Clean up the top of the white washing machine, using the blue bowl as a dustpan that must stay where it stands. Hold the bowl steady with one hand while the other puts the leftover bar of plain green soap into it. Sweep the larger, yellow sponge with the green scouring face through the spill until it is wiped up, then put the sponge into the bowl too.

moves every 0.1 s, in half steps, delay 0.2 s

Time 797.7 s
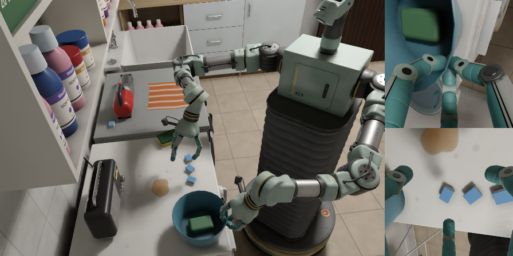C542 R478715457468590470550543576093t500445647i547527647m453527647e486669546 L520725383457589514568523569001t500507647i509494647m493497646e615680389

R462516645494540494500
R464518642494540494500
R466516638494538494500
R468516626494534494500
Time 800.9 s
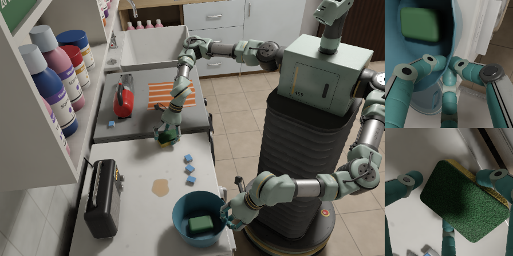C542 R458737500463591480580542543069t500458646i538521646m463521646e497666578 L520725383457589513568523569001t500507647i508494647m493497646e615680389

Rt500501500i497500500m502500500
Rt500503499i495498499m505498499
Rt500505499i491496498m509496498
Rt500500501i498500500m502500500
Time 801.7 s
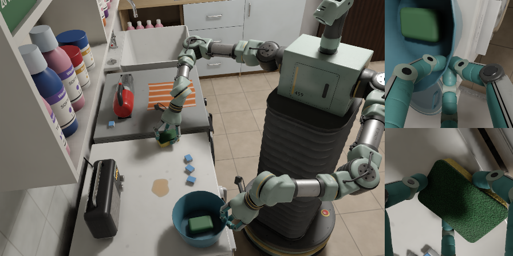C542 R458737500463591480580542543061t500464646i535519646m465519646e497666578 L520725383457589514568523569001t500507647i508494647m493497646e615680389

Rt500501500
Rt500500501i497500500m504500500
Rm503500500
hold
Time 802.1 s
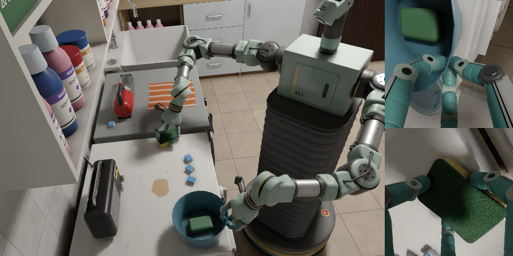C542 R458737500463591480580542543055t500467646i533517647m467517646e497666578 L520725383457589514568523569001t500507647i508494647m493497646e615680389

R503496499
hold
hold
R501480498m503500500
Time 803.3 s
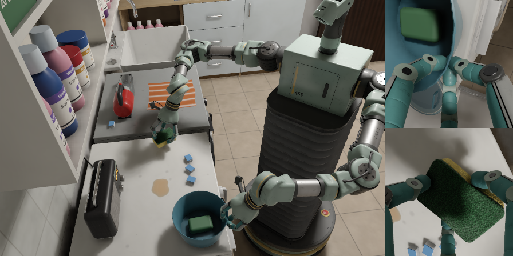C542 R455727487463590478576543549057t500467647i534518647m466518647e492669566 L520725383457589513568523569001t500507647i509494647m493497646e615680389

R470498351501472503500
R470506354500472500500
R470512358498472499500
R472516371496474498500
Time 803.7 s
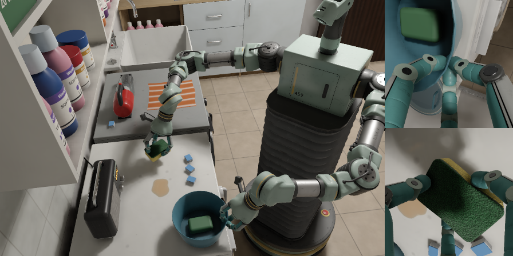C542 R450726465466590474568543560057t500467647i534518647m466518647e487672546 L520725383457589514568523569001t500507647i509494647m493497646e615680389

R477518387496476498500
R483514411496482498500
R488510434498486499500
R494506460
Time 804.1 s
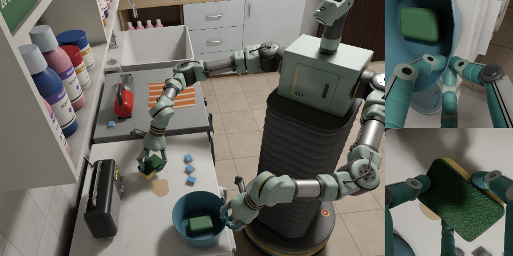C542 R446729445471591469560542568057t500467647i534518647m466518647e487675529 L520725383457589514568523569001t500507647i509494647m493497646e615680389

R497502480
hold
hold
hold
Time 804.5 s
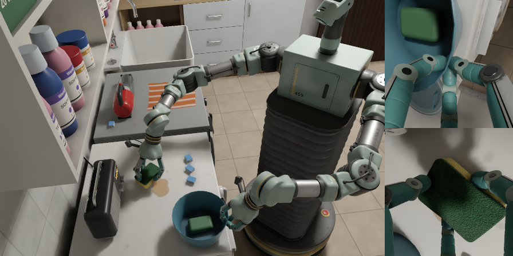C542 R444730439473591468557542571057t500467647i534518647m466518647e487676523 L520725383457589513568523569001t500507647i509494647m493497646e615680389

R504496500
hold
hold
hold
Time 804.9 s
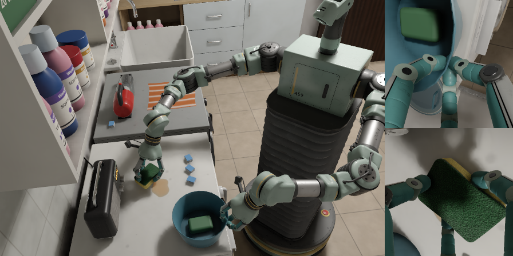C542 R444730439473591467557542570057t500467647i534518647m466518647e487676523 L520725383457589514568523569001t500507647i509494647m493497646e615680389

R504496500
hold
hold
R507512499
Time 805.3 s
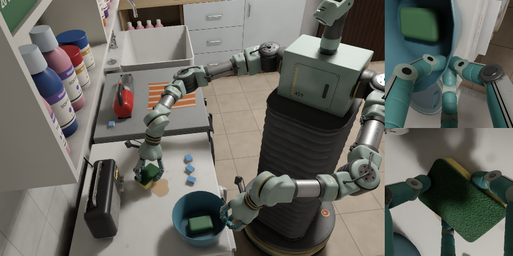C542 R444730438473591467557542570057t500467647i534518647m466518647e487676523 L520725383457589514568523569001t500507647i509494647m493497646e615680389

R508528498
R515542494
R520546488
R529532480
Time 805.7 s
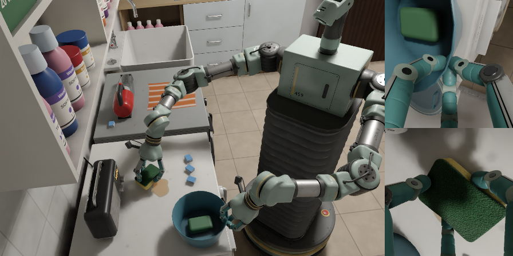C542 R445733438473591468557542570057t500467647i534518647m466518647e488678523 L520725383457589514568523569001t500507647i509494647m493497646e615680389

R538520473
R543504467
R548500467
R549498465
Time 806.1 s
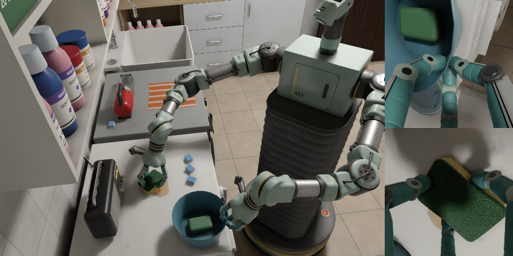C542 R448738435473591467557542570057t500467647i534518647m466518647e489680521 L520725383457589514568523569001t500507647i509494647m493497646e615680389

R550498463i496500499
R547498464
R548498467
R548498474
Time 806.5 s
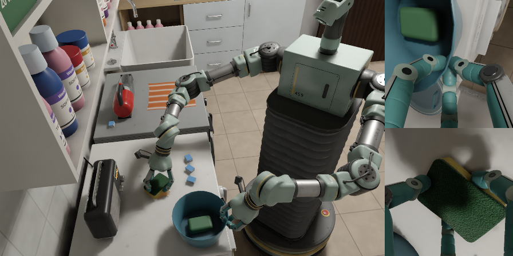C542 R455738430473591468557542570057t500467647i534518647m466518647e489681517 L520725383457589514568523569001t500507647i509494647m493497646e615680389

R544498485
R529498505
R511498522
R488498534
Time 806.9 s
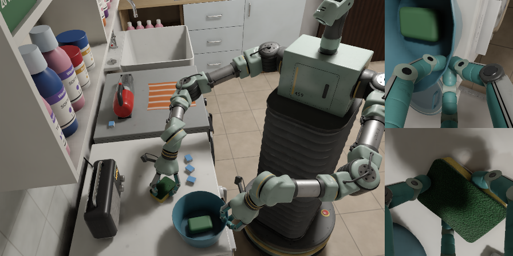C542 R461738426473591467557542570057t500467647i534518647m466518647e490681515 L520725383457589514568523569001t500507647i509494647m493497646e615680389

R471498541
R459496541
R455494541
R460474535
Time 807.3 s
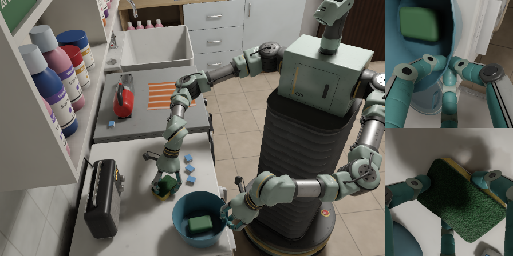C542 R460738430473591467557542570057t500467647i534518647m466517647e489681520 L520725383457589514568523569001t500507647i509494647m493497646e615680389

R472450526500498500500
R491416509500494500500
R511390488501488503500
R533380465503480504500
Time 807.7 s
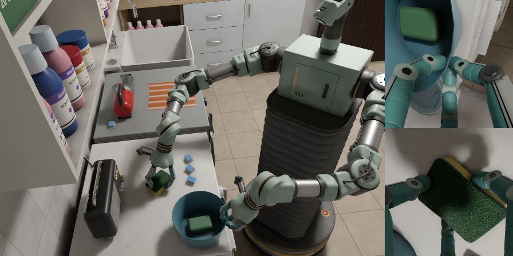C542 R453735436473591467557542571057t500467647i534518647m466518647e488678524 L520725383457589514568523569001t500507647i509494647m493497646e615680389

R548382449502474505500
R557396442502470505500
R555412446502472505500
R545430454503476504500
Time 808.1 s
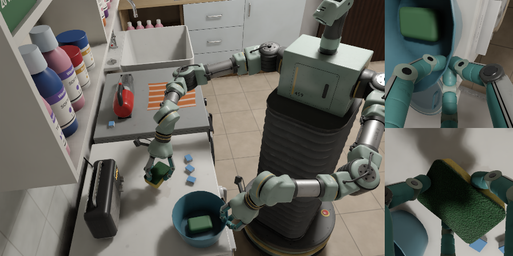C542 R458717430475590465547543577057t500467647i534518647m466518647e487669520 L520725383457589514568523569001t500507647i509494647m493497646e615680389

R534446466503482504500
R523464478
hold
hold
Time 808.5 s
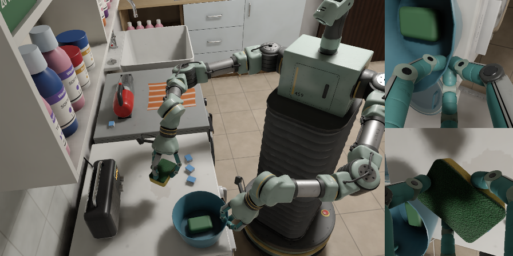C542 R464708424477590464538543582057t500467647i534518647m466518647e487664515 L520725383457589514568523569001t500507647i509494647m493497646e615680389

hold
hold
R516494488499494502500
R529490472499488502500
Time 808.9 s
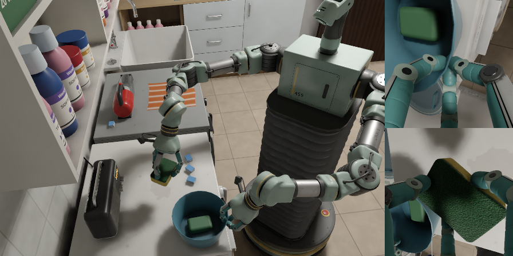C542 R464707423478590463537543583057t500467647i534518647m466518647e487664514 L520725383457589514568523569001t500507647i509494647m493497646e615680389

R548484449501478503500
R566480429502470505500
R583480411502460505500
R594482399503454504500
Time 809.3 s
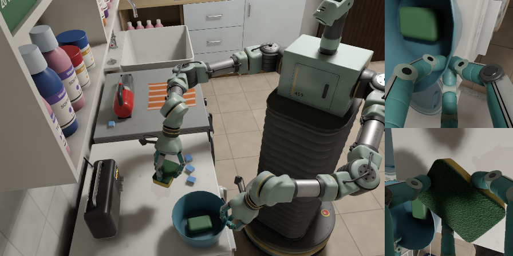C542 R468706419479590462532543585057t500467647i534518647m466518647e488663510 L520725383457589513568523569001t500507647i509494647m493497646e615680389

R600486393502450501500
R601492391501448498500
R596504395501448494500
R590518401500450491500
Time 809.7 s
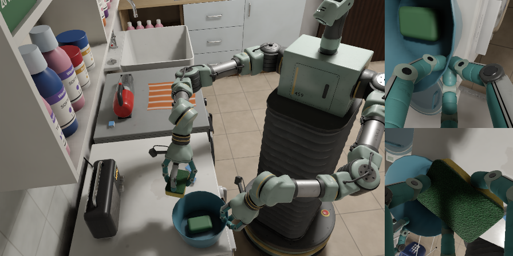C542 R481704404487590459511542590057t500467647i534518647m466518647e493661496 L520725383457589514568523569001t500507647i509494647m493497646e615680389

R578540415500454488500
R565564431500462488500
R545584454498474492500
R527594476498486495500
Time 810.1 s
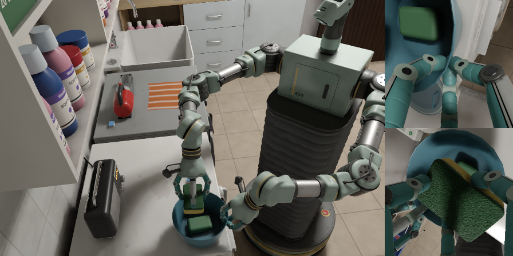C542 R495707389502591458489541590057t500467647i534518647m466518647e501663483 L520725383457589514568523569001t500507647i509494647m493497646e615680389

R514590492
R504578500
R504562502
R503550504t500499500
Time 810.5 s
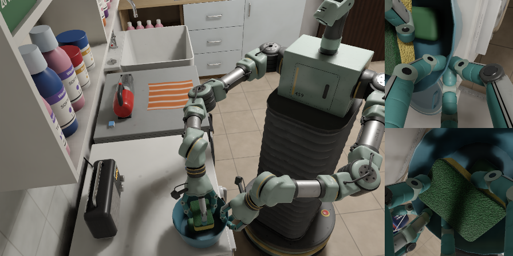C542 R499721384508591459483542589057t500467647i534518647m466518647e504671479 L520725383457589514568523569001t500507647i509494647m493497646e615680389

R504532502t500495500i500502500m500502500
R503518504t500487500i506505500m494506500
Rt500483500i510507500m491508500
Ri509507499m492507499
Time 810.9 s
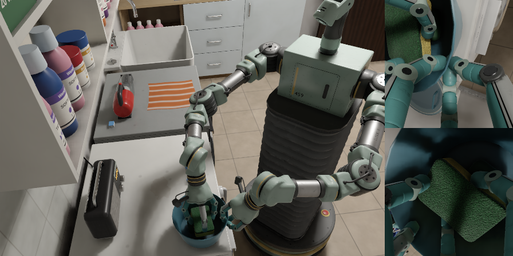C542 R499729384508591458483542589061t500464647i535519647m464519647e505675479 L520725383457589514568523569001t500507647i509494647m493497646e615680389

Ri507505499m494504499
Ri503502500
Rm499500500
hold
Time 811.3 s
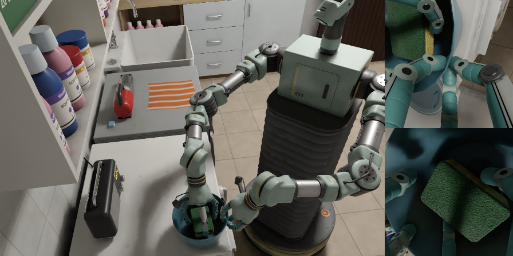C542 R499730384508591458483542589087t500449647i545526646m455526646e505675479 L520725383457589514568523569001t500507647i509494647m493497646e615680389

hold
hold
hold
R503496504
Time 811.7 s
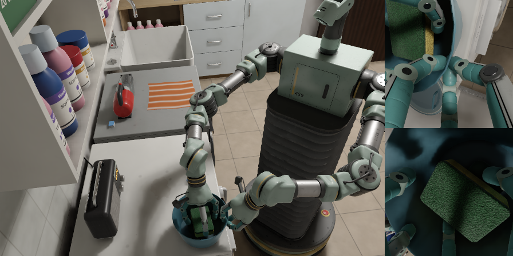C542 R499730384508591458483542589087t500449647i545526647m455526647e505675479 L520725383457589514568523569001t500507647i509494647m493497646e615680389

R502496505
hold
hold
hold
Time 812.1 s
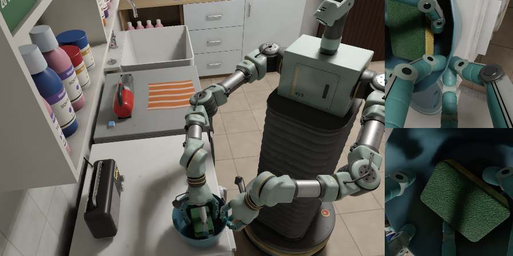C542 R499730385508591458483542589087t500449647i545526647m455526647e505675480 L520725383457589514568523569001t500507647i509494647m493497646e615680389

hold
R502480501 Lt500496498i493505496m505502497
R502460501 Lt500501500i499500500m501500500
R502426501 Lt500502500i501499500m499499500
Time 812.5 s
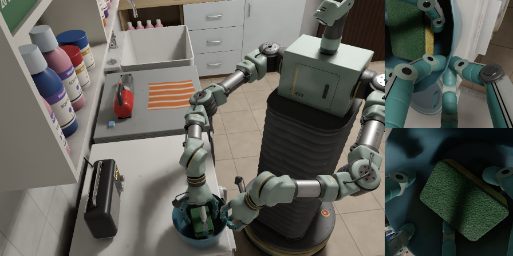C542 R499729385508591458483542589087t500449647i545526647m455526647e505675480 L520725383457589514568523569001t500507647i509494647m493497646e615680389

R500400504t500495500i503502500m496502500e498452492 Lt500503500i502499500m497499500
R491378516500500504500t500488500i510506500m490506500 Lt500503500i503498500m496498500
R479368530501502507500 L504496502t500508500i507497499m493495500
R460374553502506513500 L504484502t500515500i513493499m486491501
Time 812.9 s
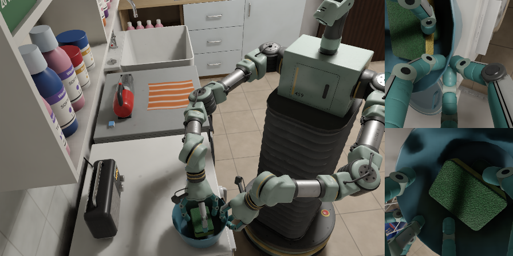C542 R498720385508591458483542589091t500446647i546527647m454527647e503669480 L520725383457589514568523569005t500510647i510493648m491496646e615680389

R442386573502508517500t500497500 L505470503t500517500i513493499m486491501
R427402588502510522500 L506456501t500512500
R422412592502510522500 L511448501
R428424586502510522500 L520444497
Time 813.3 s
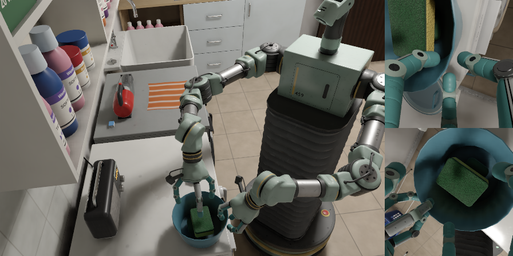C542 R492702392501591459483541590110t500437647i555532647m446531647e498658487 L521723383457589514568523569035t500526647i522487647m479488647e615678389

R437434577502508517500 L537440495t500503500i503499500m497498500
R451448560503506515500 L559434496t500511500i510495500m490494500
R464460544 L581424501t500519500i516491500m483490500
R480474528502504508500 L597420510t500520500i518490500m482489500
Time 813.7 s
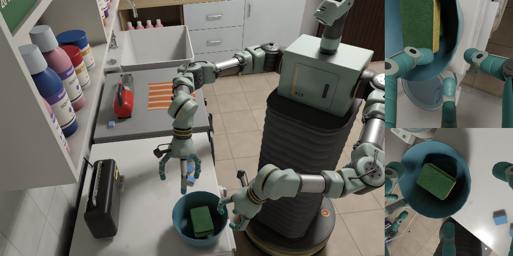C542 R481691404490591459483538591110t500437647i555532647m445532647e493651498 L523715382457589513568523569044t500530647i526485647m474486647e619674386

R491484516 L602416517i513492500
L598422521m493496499e574476470
L586432522
L568446517
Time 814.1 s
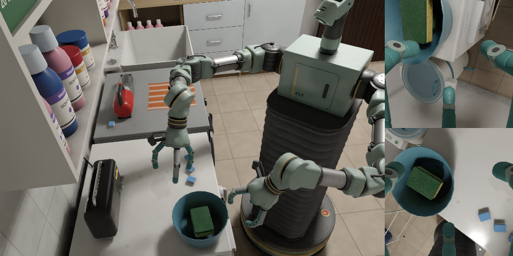C542 R477687409485591461483537591110t500437647i555532647m445532647e492649501 L536703383456589513568523570085t500551647i544475647m457475647e632669379

L550460513
L532474508
hold
hold
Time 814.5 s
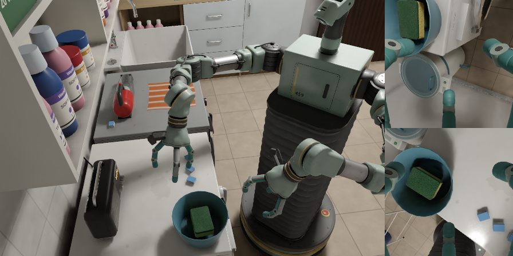C542 R477687409485591461483537591110t500437647i555532647m445532647e492649501 L546696386456589513568523569088t500552647i545474647m455474646e639667377

L505496503
hold
hold
hold
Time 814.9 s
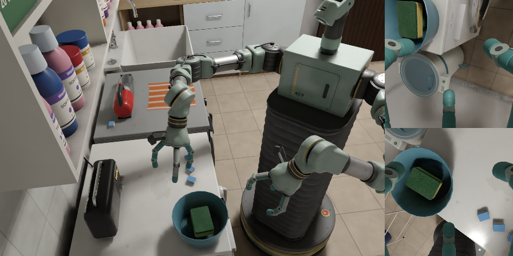C542 R477687409485591461483537591110t500437647i555532647m445532647e492649501 L548695386457589514568523569088t500552647i545474647m455474646e640666377

hold
hold
hold
hold
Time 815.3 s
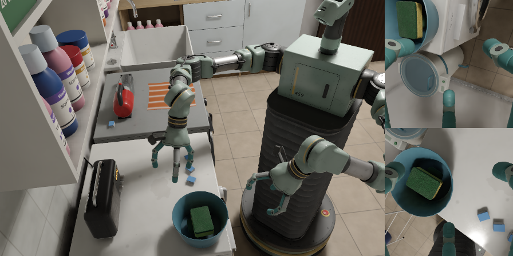C542 R477687409485591461483537591110t500437647i555532647m445532647e492649501 L548695386457589514568523569088t500552647i545474647m455474646e640666377

hold
hold
hold
hold
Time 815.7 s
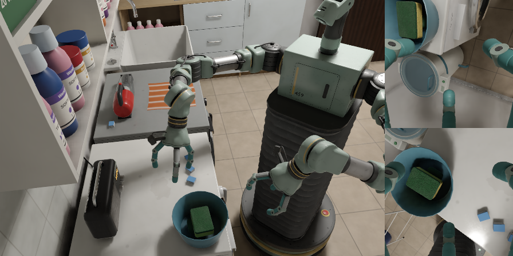C542 R477687409485591461483537591110t500437647i555532647m445532647e492649501 L548695386457589514568523569088t500552647i545474647m455474646e640666377

hold
hold
hold
hold
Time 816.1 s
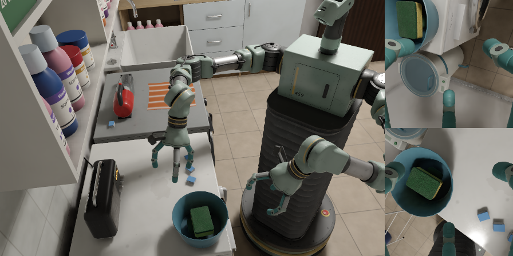C542 R477687409485591461483537591110t500437647i555532647m445532647e492649501 L548695386457589514568523569088t500552647i545474647m455474646e640667377

hold
